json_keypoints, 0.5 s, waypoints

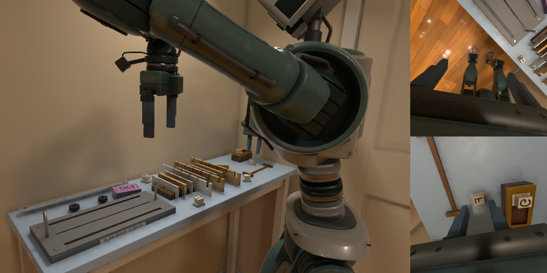R 180 -613 72, 4 6 -100, 91 -41 1, 38. L 340 137 300, 0 0 -100, 0 -100 0, 110. Base. Camera 97 696 414, 24 -95 -21, -97 -25 4
{"right": {"points": [176.1, -620.1, 192.0, 154.0, -601.0, 72.0, 206.7, -624.5, 72.5]}, "left": {"points": [339.5, 138.0, 420.1, 340.2, 72.5, 300.4, 339.9, 202.5, 299.8]}, "base": [0.0, 0.0, 0.000]}

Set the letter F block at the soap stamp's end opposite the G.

{"right": {"points": [177.3, -620.7, 144.6, 155.9, -599.9, 24.9, 208.0, -624.6, 25.2]}}
